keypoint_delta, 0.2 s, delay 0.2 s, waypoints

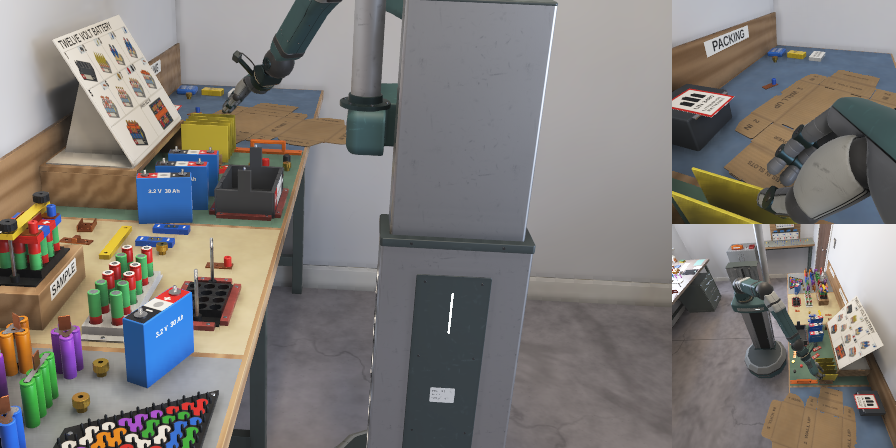R -271 488 2020, -66 75 3, 4 0 100, 14, tips 15 32 125, 21 61 126, 4 61 126. Base. Camera 1431, 1 37 93, 100 -4 0

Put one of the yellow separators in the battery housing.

R496532502500500504500500496t500500500i500500500m500500500
